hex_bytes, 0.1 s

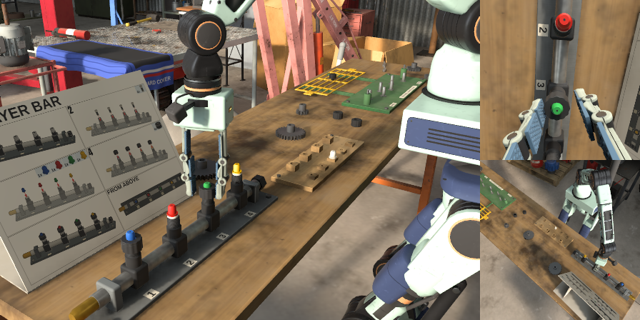R -62 419 811, 0 100 0, -97 0 24, 44. Base. Camera 528, 0 41 91, 100 -1 0

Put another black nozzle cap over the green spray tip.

7FE7FE7FB7F47F7629AF4800800800
